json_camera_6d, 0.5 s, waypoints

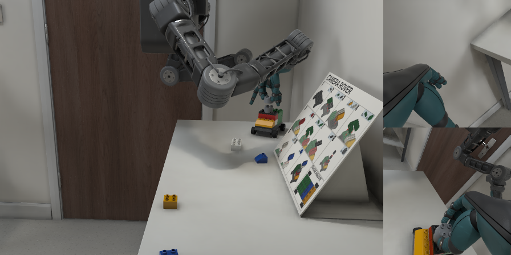R 278 -110 1445, -2 96 28, -50 -25 83, 27, tips 15 26 124, 24 68 125, 6 68 125, -10 40 61. L 327 -111 1802, -1 96 29, -98 -6 17, 96, tips 15 12 123, 21 -106 124, 4 -106 125, -13 -107 122. Base. Camera 449, 1 -96 -29
{"right": {"position": [0.278, -0.110, 1.445], "rotation": [-0.867, 0.119, -0.484, -0.498, -0.254, 0.829], "gripper": 0.027, "thumb": [0.015, 0.026, 0.124], "index": [0.024, 0.068, 0.125], "middle": [0.006, 0.068, 0.125], "ring": [-0.010, 0.040, 0.061]}, "left": {"position": [0.327, -0.111, 1.802], "rotation": [-0.181, 0.286, -0.941, -0.983, -0.059, 0.172], "gripper": 0.096, "thumb": [0.015, 0.012, 0.123], "index": [0.021, -0.106, 0.124], "middle": [0.004, -0.106, 0.125], "ring": [-0.013, -0.107, 0.122]}, "base": [0.000, 0.000, 0.000]}

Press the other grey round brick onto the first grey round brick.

{"right": {"position": [0.282, -0.110, 1.457], "rotation": [-0.852, 0.128, -0.507, -0.522, -0.256, 0.813], "gripper": 0.012, "thumb": [0.015, 0.031, 0.123], "index": [0.024, 0.065, 0.125], "middle": [0.006, 0.066, 0.124], "ring": [-0.010, 0.040, 0.061]}, "left": {"position": [0.326, -0.111, 1.801], "rotation": [-0.182, 0.284, -0.941, -0.983, -0.059, 0.172], "gripper": 0.096, "thumb": [0.015, 0.012, 0.123], "index": [0.021, -0.106, 0.124], "middle": [0.004, -0.106, 0.125], "ring": [-0.013, -0.107, 0.122]}, "base": [0.000, 0.000, 0.000]}
